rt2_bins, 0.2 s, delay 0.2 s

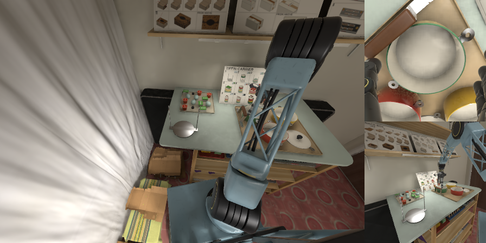R 588 -459 105, 0 1 -100, 54 -84 0, 152, tips 0 -83 179, 30 96 175, 0 96 175, -30 96 175. Base. Camera 18 189 696, 66 -12 -74, -18 -98 0

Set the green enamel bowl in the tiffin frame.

0 129 128 120 127 127 126 0 128 123 126 128 128 128 128 128 128 128 128 128 128 128 128
